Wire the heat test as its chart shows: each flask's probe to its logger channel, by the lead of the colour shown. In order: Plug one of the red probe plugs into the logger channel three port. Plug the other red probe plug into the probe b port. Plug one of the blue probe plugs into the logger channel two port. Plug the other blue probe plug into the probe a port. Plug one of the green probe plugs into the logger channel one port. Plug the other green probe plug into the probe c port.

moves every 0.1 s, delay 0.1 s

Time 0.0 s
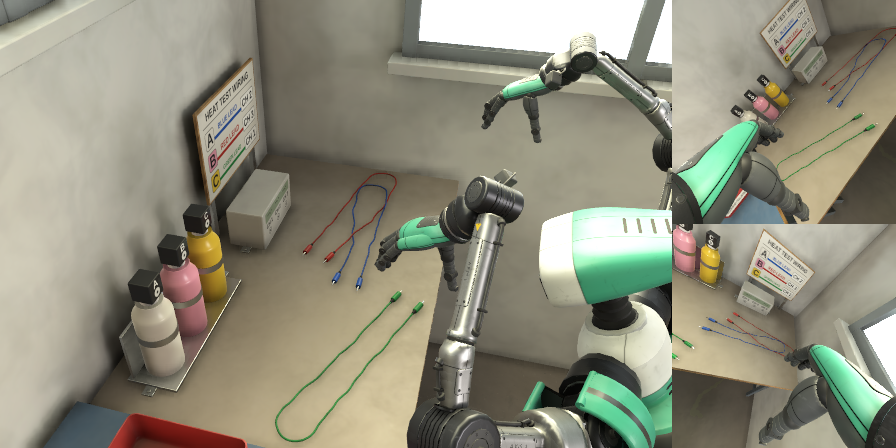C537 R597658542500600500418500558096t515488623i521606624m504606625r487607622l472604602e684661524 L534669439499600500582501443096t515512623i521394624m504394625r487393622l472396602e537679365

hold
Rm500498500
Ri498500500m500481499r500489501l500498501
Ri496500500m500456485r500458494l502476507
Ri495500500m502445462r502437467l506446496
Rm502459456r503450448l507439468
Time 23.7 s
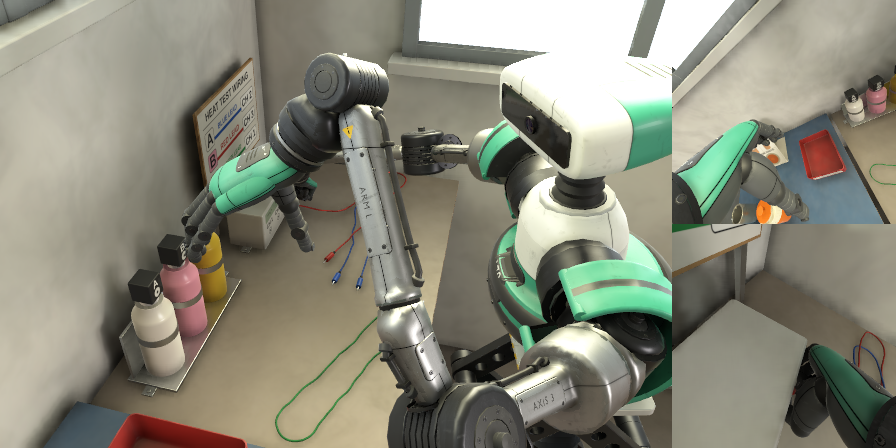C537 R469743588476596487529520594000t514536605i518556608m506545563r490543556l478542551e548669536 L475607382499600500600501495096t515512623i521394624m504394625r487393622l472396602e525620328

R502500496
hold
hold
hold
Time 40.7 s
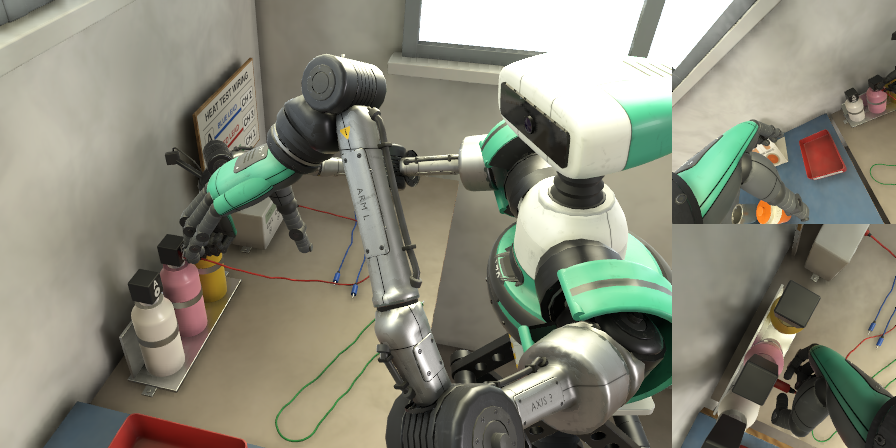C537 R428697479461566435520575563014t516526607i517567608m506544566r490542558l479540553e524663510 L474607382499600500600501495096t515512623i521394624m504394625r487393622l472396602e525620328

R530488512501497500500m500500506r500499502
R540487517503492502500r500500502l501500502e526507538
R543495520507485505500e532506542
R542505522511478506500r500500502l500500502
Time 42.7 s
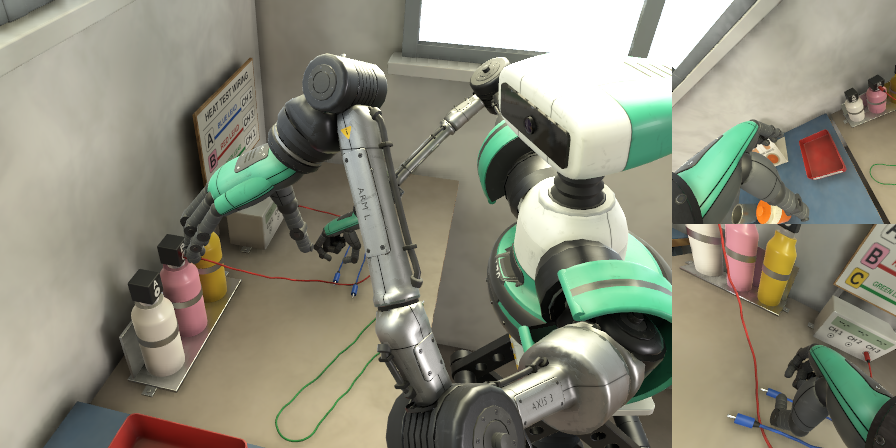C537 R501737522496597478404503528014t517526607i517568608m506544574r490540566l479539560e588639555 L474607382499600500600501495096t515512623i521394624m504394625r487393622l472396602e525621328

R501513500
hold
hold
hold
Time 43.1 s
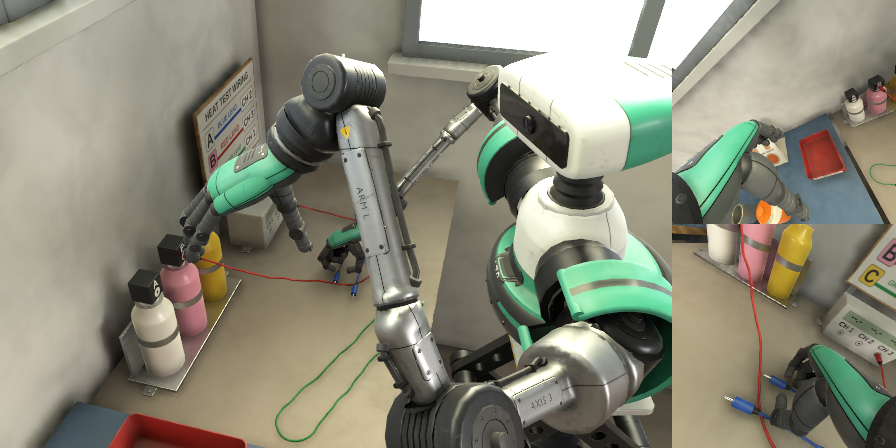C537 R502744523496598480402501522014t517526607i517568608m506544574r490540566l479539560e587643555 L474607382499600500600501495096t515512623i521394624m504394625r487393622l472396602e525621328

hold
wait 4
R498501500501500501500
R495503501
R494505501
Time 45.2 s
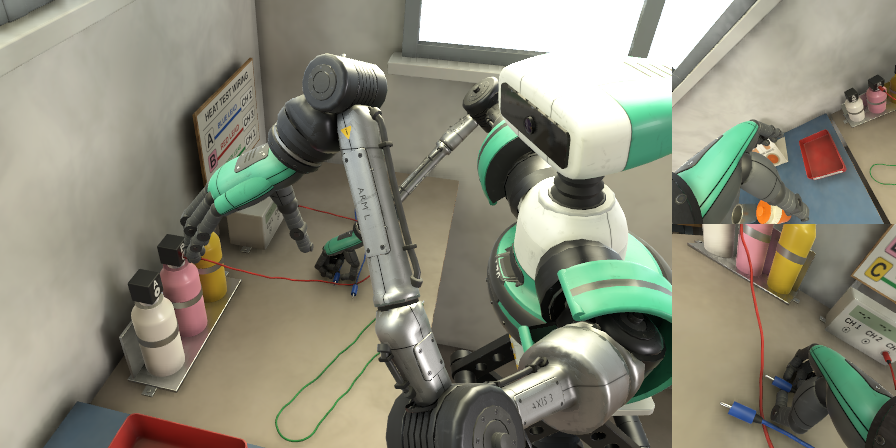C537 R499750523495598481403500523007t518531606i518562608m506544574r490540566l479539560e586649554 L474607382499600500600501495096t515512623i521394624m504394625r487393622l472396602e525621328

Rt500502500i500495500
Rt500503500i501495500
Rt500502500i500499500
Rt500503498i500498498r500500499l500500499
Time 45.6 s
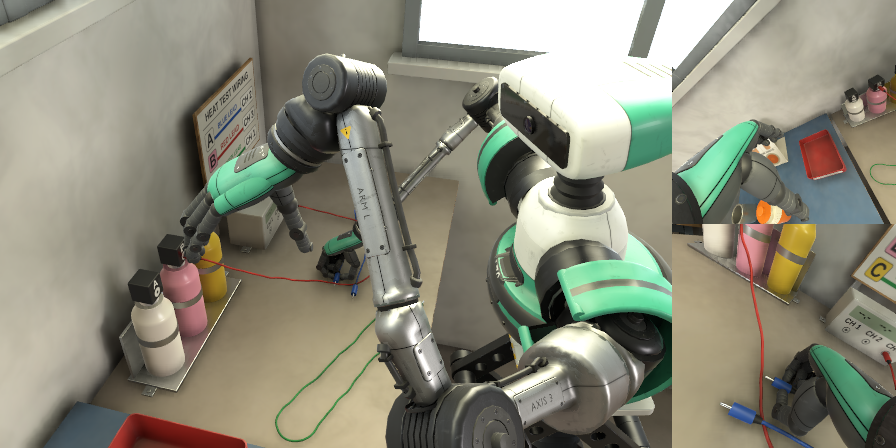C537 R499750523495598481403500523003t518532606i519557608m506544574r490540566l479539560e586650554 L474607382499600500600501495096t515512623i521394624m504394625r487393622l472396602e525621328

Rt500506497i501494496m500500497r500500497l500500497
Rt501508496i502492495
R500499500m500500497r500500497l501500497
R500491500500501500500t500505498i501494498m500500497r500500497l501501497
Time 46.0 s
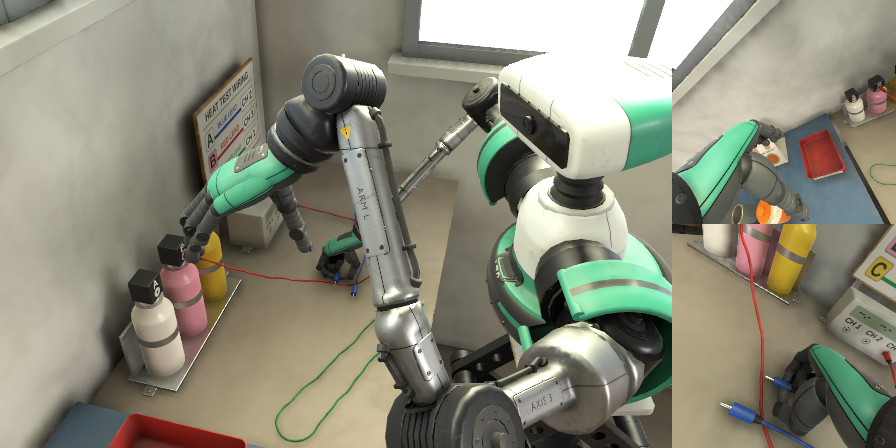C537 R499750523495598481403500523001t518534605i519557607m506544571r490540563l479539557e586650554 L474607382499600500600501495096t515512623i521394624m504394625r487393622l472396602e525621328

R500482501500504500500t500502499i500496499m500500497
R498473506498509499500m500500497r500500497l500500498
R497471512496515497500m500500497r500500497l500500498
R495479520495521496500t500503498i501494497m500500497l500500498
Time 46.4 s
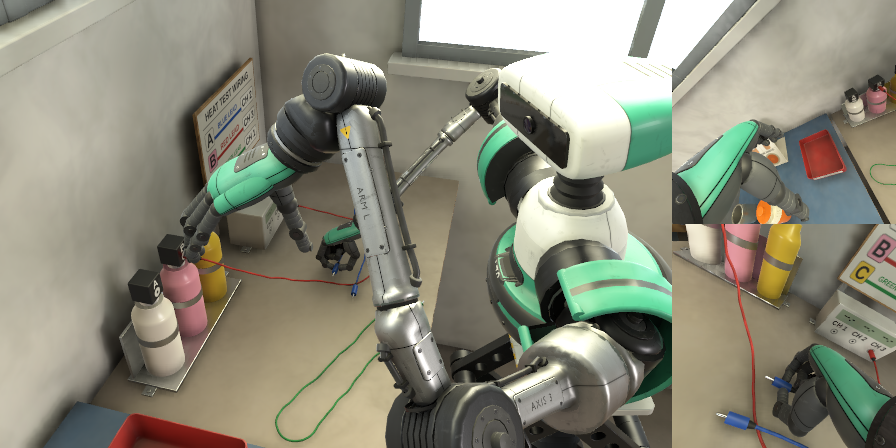C537 R499742525494598479405501532001t518534606i518557608m507544568r491540560l479539554e587644555 L474607382499600500600501495096t515512623i521394624m504394625r487393622l472396602e525621328

R493490526494525496500t500504498i501493497m500500497r499501498l500501498
R492495530493527496500t500505497i501493496m500500497
R492495530493527496500t500502499i501496498m500501498l500501499
R492495530494527496500r500501499l500501499
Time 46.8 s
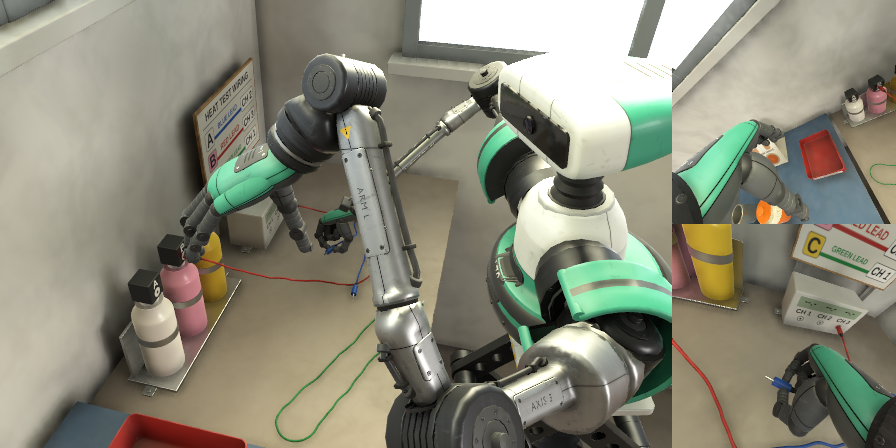C537 R496737536491596473424511564001t518534606i518557608m507544564r490541557l479540552e587641555 L474607382499600500600501495096t515512623i521394624m504394625r487393622l472396602e525621328

R493495529494527496500r500502499
R493495529494526496500
R493495530494526496500
R492495530494527496500
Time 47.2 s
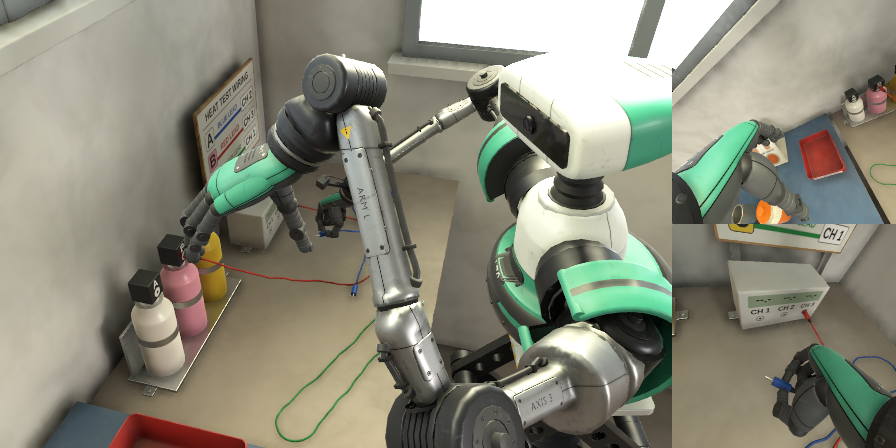C537 R493735548484593468455522587002t518534606i519557608m507545563r490542556l478541551e586643555 L474607382499600500600501495096t515512623i521394624m504394625r487393622l472396602e525621328

R493495530495527495500
R492495529495526495500t501504498i501494497
R492498528494526496500t501503498i501495497
R491508523494525497500t501504498i501494497
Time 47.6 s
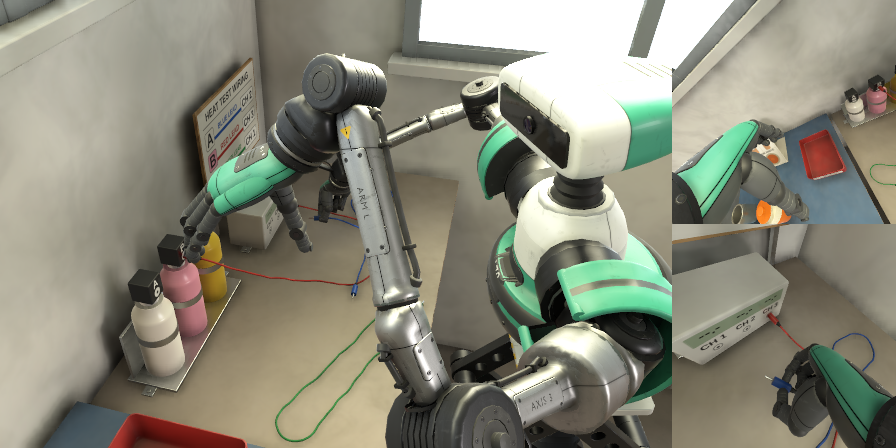C537 R490733561477592467494532594002t518534606i519557608m507545563r490542556l478541551e583648554 L474607382499600500600501495096t515512623i521394624m504394625r487393622l472396602e525621328

R491519516495521497500t500505497i501493496
R493523508497515497500t500506497
R495520503499510498500t500507497i501492496r500501499
R498512501t500506497i501493496
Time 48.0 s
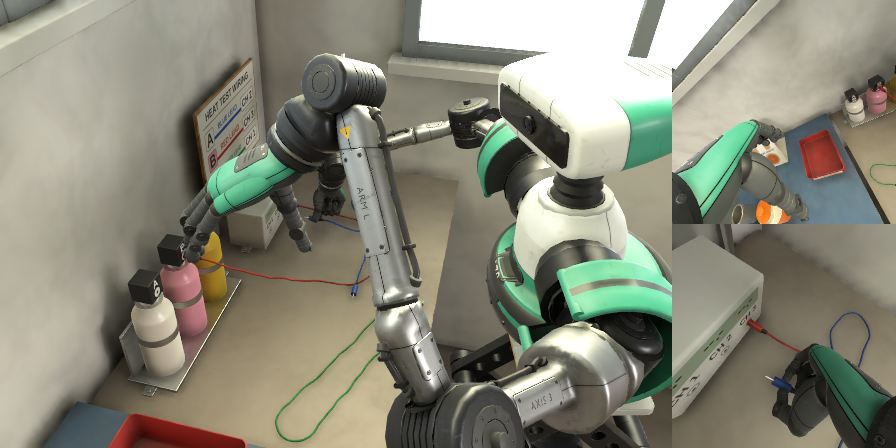C537 R486740567472590468522539589002t518534606i519557608m507545563r490542556l478541551e576659552 L474607382499600500600501495096t515512623i521394624m504394625r487393622l472396602e525621328

Rt500503499i501496498m500500499
hold
Rm500500501
Rm500500501
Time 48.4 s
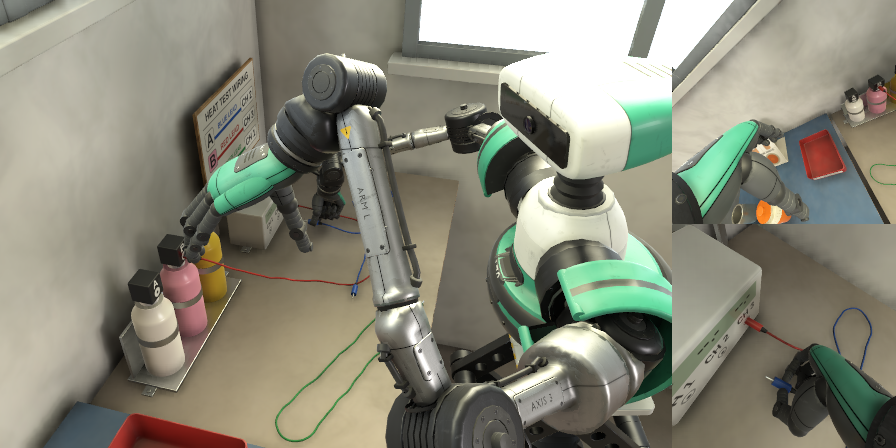C537 R486742567471590469524539589002t518534606i519557608m507545562r490543556l478541551e575662551 L474607382499600500600501495096t515512623i521394624m504394625r487393622l472396602e525621328

Rr500500501
hold
hold
R488499504500501500500
R475499507500502499500
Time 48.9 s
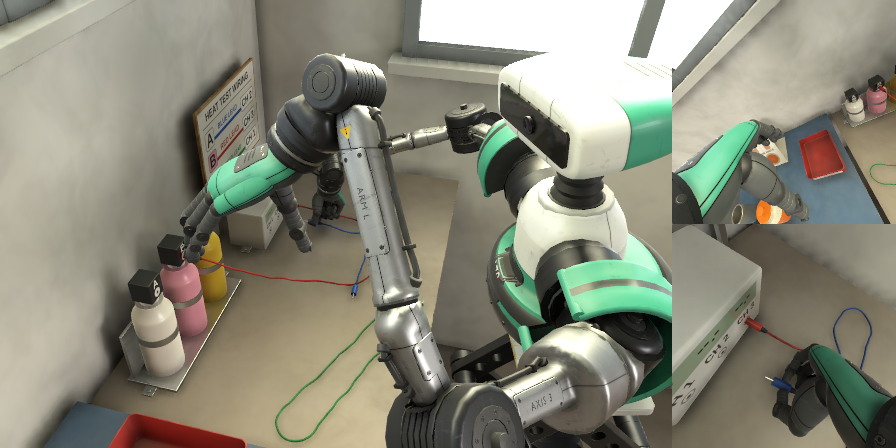C537 R486742568471591469524538589002t518534607i519557608m507545563r490543557l478541551e575662551 L474607382499600500600501495096t515512623i521394624m504394625r487393622l472396602e525621328

R469500508
R471500508500501499500t501505497i501495497r500500499
R477499506t501506497i501494497
R484499504t501507496i501493496
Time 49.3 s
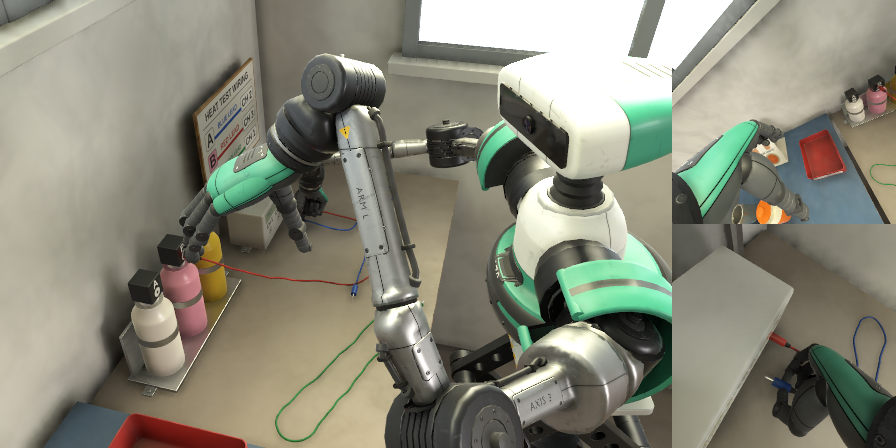C537 R474743571472591468526539588002t518534606i519557607m507545563r490543556l478541551e563669545 L474608382499600500600501495096t515512623i521394624m504394625r487393622l472396602e525621328

R492499502t501508496i501492496m500500499
Rt501505498i501495498l500501500
Rt500503499i500496499
hold
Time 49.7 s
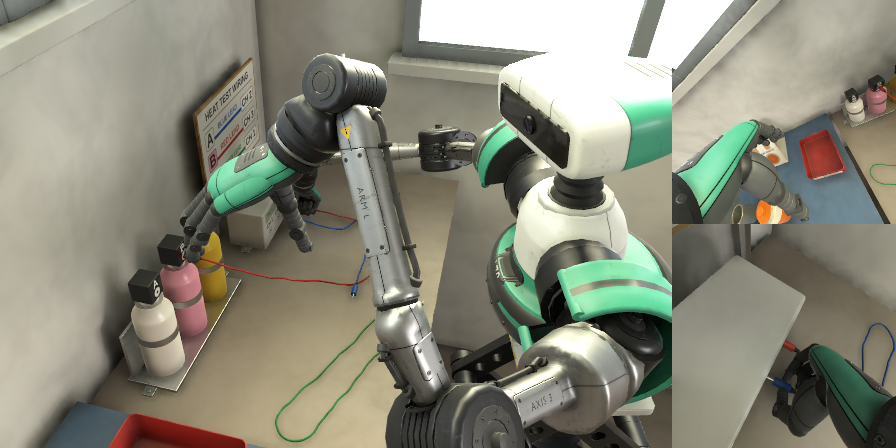C537 R471742572472591469526539588002t518534606i519557608m507545563r490543556l478542551e558670542 L474607382499600500600501495096t515512623i521394624m504394625r487393622l472396602e525621328

Rt500503498i501496498m500500501
R499500499l500499501
R498500499
R496500500
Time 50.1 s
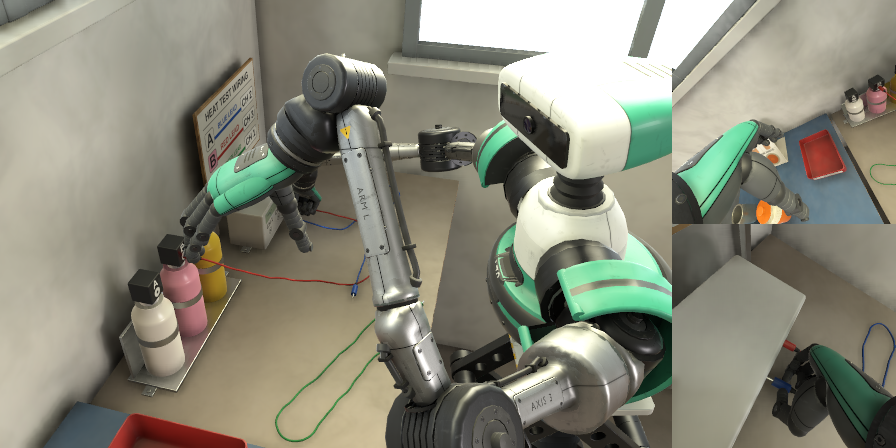C537 R470743572472591469526539588002t518534606i519557608m507545563r490543556l478542551e558670542 L474607382499600500600501495096t515512623i521394624m504394625r487393622l472396602e525621328

R496500501
R496500501
R495499501
R495499502
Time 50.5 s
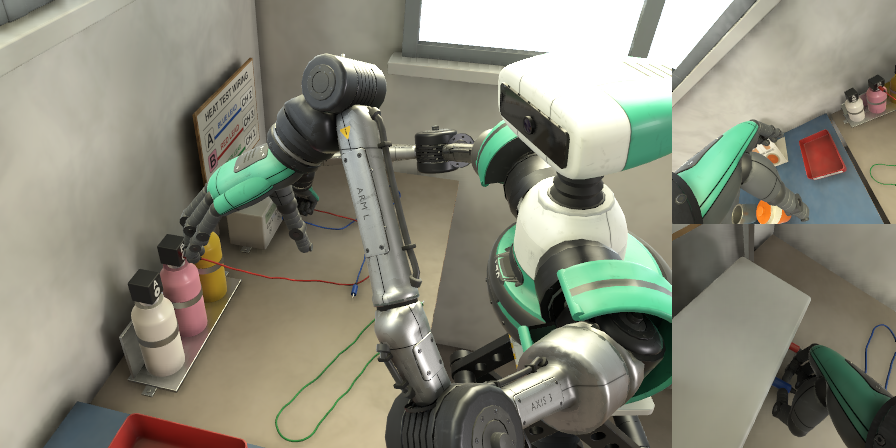C537 R469743572472591469527539588002t518534606i519557608m507545563r490543556l478541552e556671541 L474607382499600500600501495096t515512623i521394624m504394625r487393622l472396602e525621328

R495499501t501504498
R496500501i501494497
Rt502506497l501501499
R497500501500500500500i501493496m500500499
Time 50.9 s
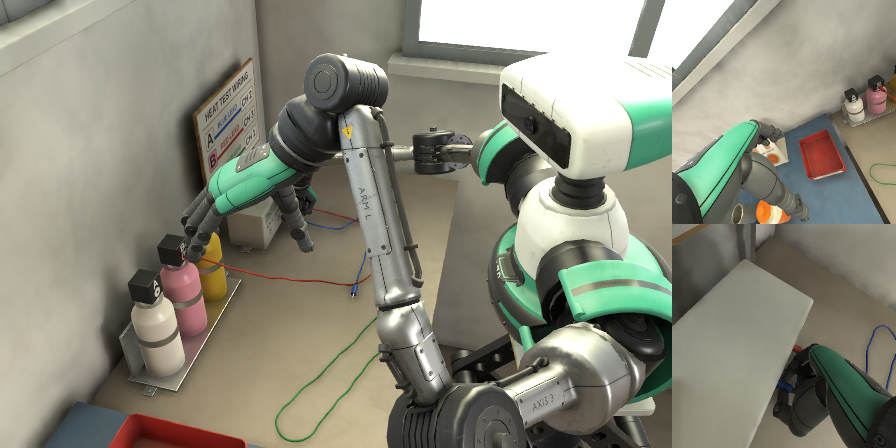C537 R468743572472591469527539588002t517534606i519557608m507545563r490543556l478541552e555671540 L475607382499600500600501495096t515512623i521394624m504394625r487393622l472396602e525621328

Rt502508496i502492495
R499499500i502491495
hold
hold
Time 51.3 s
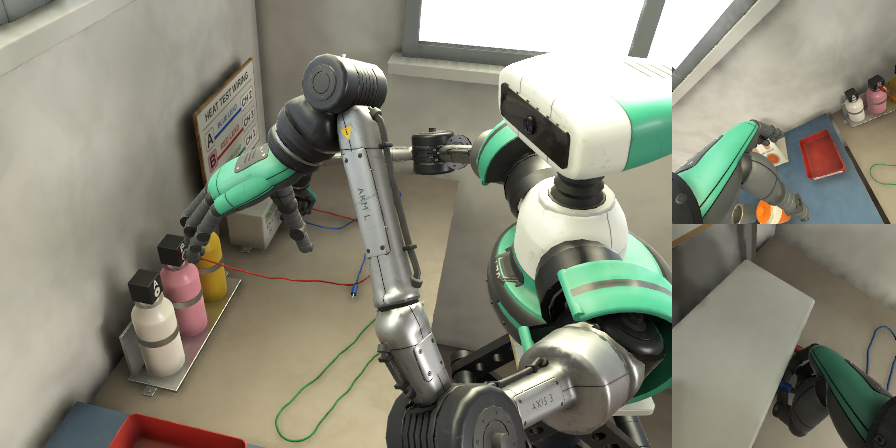C537 R468743572472591469527538588001t518534606i520556608m507545563r490543556l478542551e554671540 L474607382499600500600501495096t515512623i521394624m504394625r487393622l472396602e525621328

R496499501t502510495i501490494
R493499501t502516491i502485490m500500501
R491499501t502517490i502484490
R489499501t503518490i502483489
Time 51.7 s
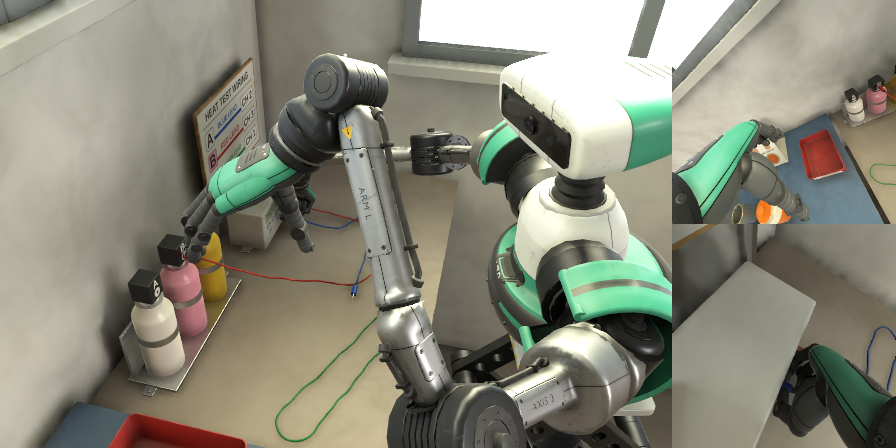C537 R467743573473591469527538588001t517535605i519556607m507545563r490543556l478542551e553671539 L475607382499600500600501495096t515512623i521394624m504394625r487393622l472396602e525621328

R489499501
R488498501i503483489m500500499
R488498500
R488498500
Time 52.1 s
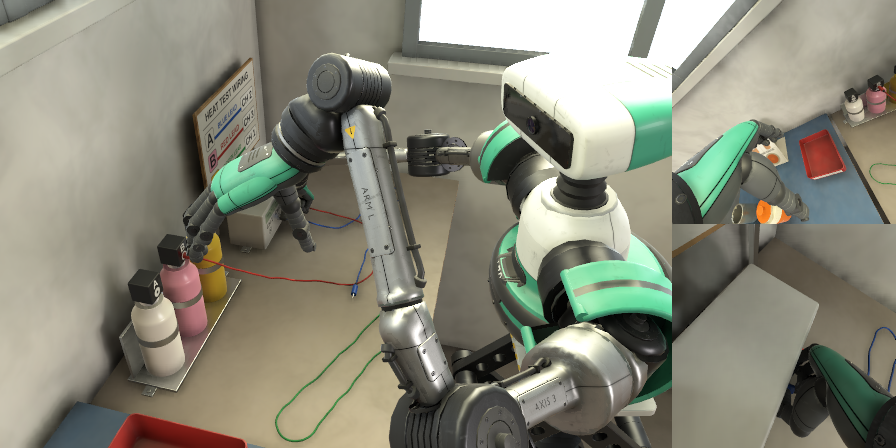C537 R466743573473591469528538588000t514536605i519556608m507545563r490543556l478542551e550671537 L475607382499600500600501495096t515512623i521394624m504394625r487393622l472396602e525621328

R489498499
R490498498
hold
hold
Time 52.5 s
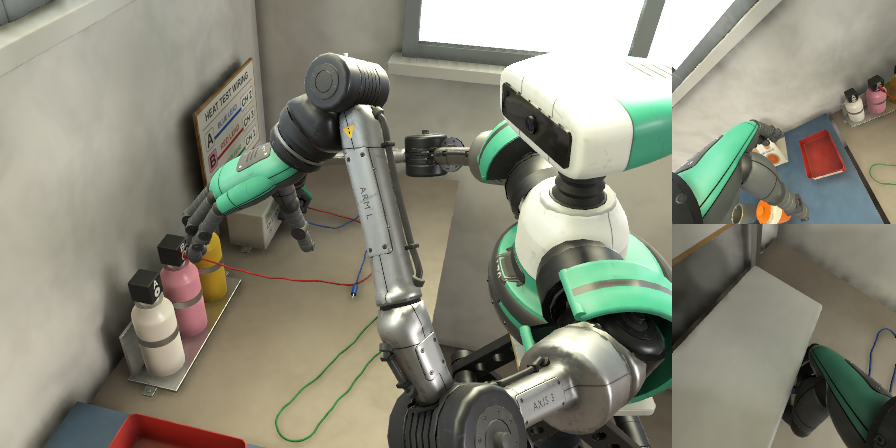C537 R465743573473591469528538588000t514536605i519556608m507545562r490543556l478542551e549671537 L475607382499600500600501495096t515512623i521394624m504394625r487393622l472396602e525621328

R496498498
R500499497e506496506
R502499497
R502499497
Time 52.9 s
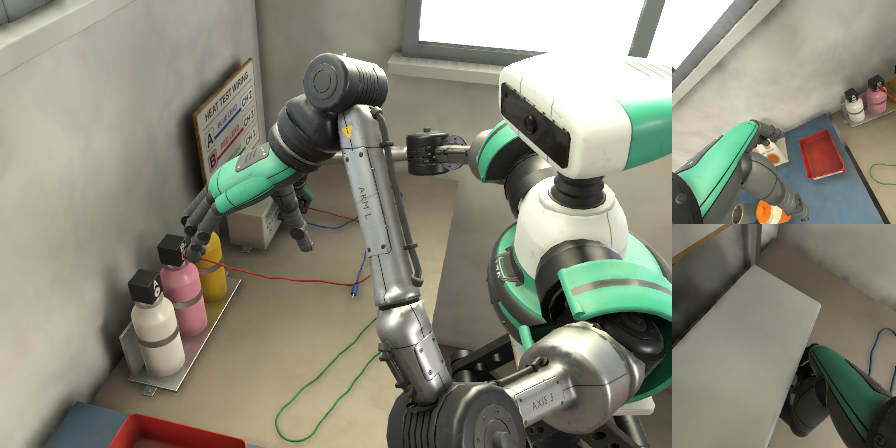C537 R465743573472591469527538588000t515536605i519556608m507545562r490543556l478542551e551670538 L474607382499600500600501495096t515512623i521394624m504394625r487393622l472396602e525621328

hold
R501499497
hold
Rt502517490
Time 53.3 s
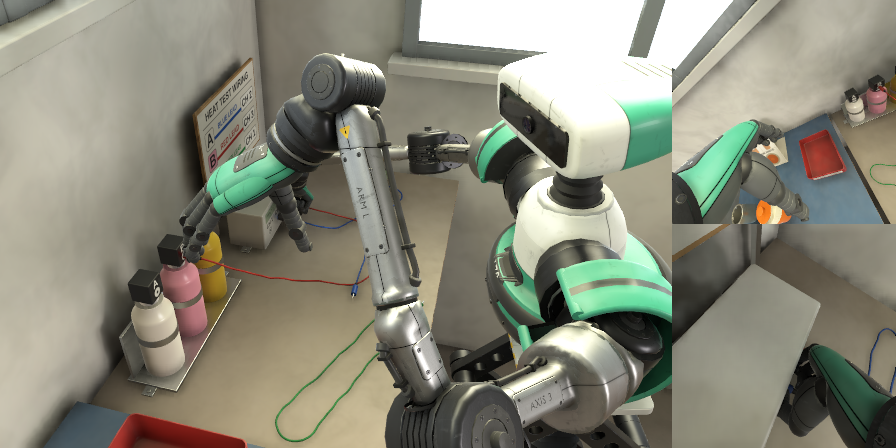C537 R465743573472591469527539588000t517536605i519556608m507545562r490543556l478542551e552670539 L474607382499600500600501495096t515512623i521394624m504394625r487393622l472396602e525621328

Rt501513493i502486492
R500499498t501505498i501495498
Rt501499500i500500501
R500499499t501499500i500501500
R499499499t500498500i499501499
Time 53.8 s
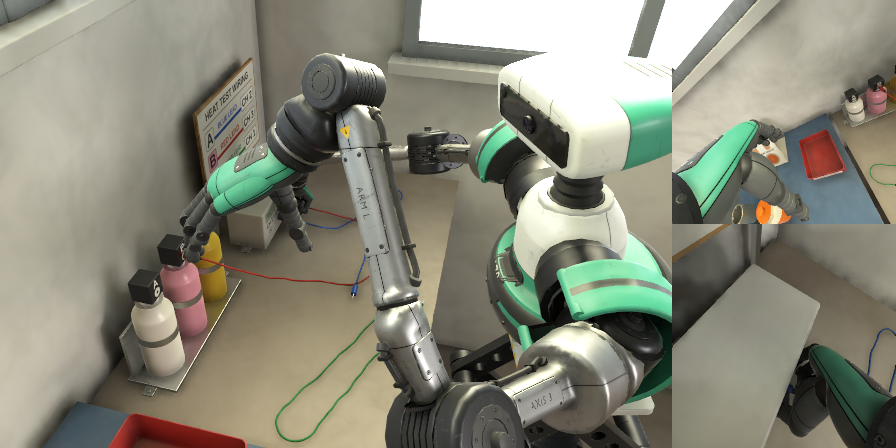C537 R465742572472591469527539588002t517534606i519558609m507545562r490543556l478542551e552670539 L474607382499600500600501495096t515512623i521394624m504394625r487393622l472396602e525621328

R500499499t500497501i500501499
R501498500t500494500i499506499m500499502r500499501l500499501
R503497500t500493500i499509499m500499506r500499502
R505496501t500495500i498510499m500498507r500498506l501498505
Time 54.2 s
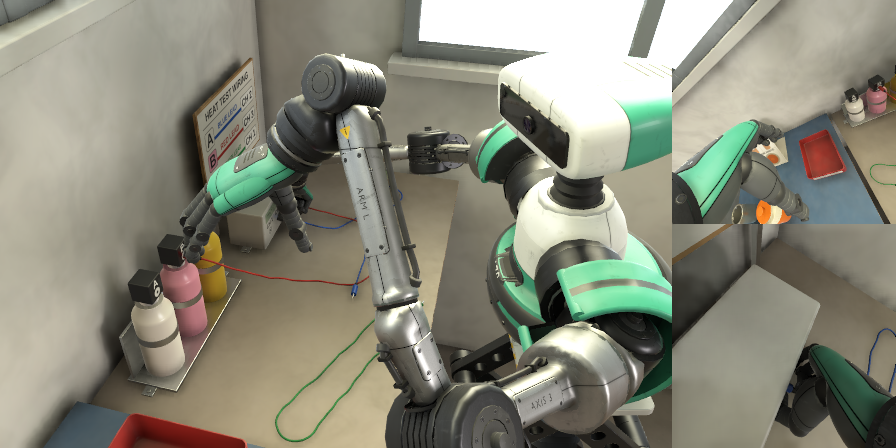C537 R465742572472591468527539588008t517530606i519562608m507544564r490543556l478541551e552670539 L474608382499600500600501495096t515512623i521394624m504394625r487393622l472396602e525621328

R512492502i498508499m500499507r500499504l500499503
R519487502m500500506r500499507l501499506
R528481497501495501500t501500500i499500500l500499504
R535478488502488502500i500497500r500499503l500499504
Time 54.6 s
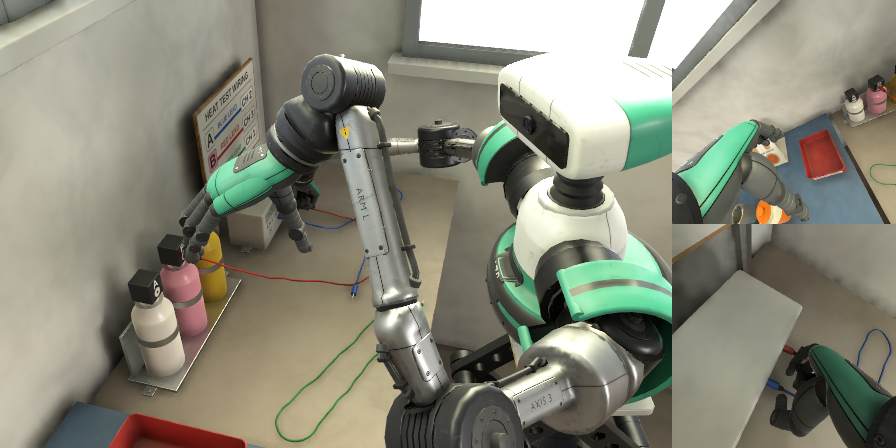C537 R471737573472591469526538589016t517526606i517571607m507543573r490541563l479540557e558668543 L474608382500600500600500495096t515512623i521394624m504394625r487393622l472396602e525621328

R534485475503480503500i500496501r500500502
R528494464504473504500
R525501459505470504500
R524501459506470504500
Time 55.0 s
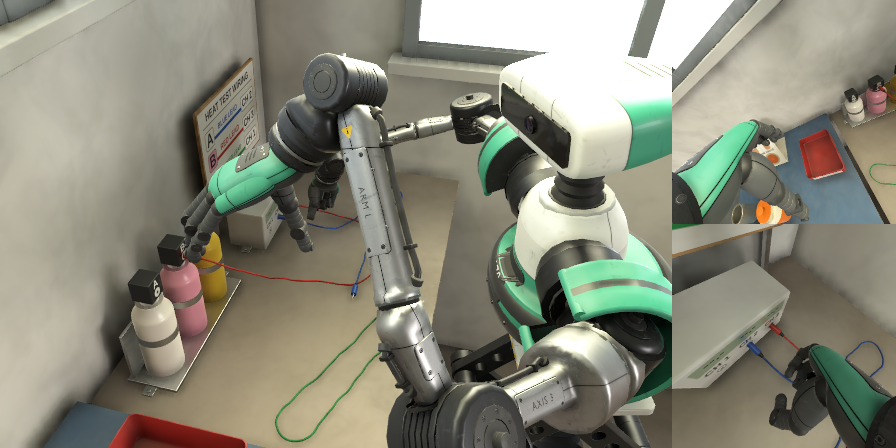C537 R484732561477592468495532595014t517526606i517568608m507543574r490541566l478539559e577657552 L475607382499600500600501495096t515512623i521394624m504394625r487393622l472396602e525621328

R524501459506470504500
R525501459505470504500m500500501
R525500460505470504500
R524500460505470504500
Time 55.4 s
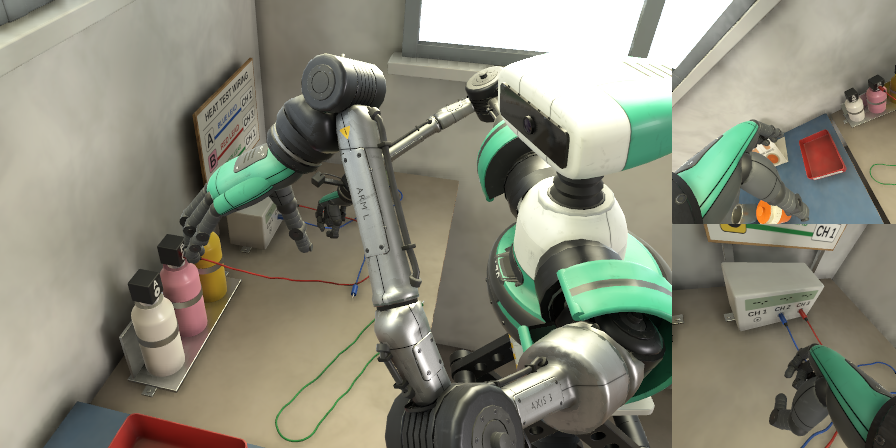C537 R494733544486594469453521586014t517526606i517567608m507543574r490541566l478539559e586643555 L474607382499600500600500495096t515512623i521394624m504394625r487393622l472396602e525621328

R524500460505470505500
R524500460505470505500
R524500460506470505500
R523502461506471504500
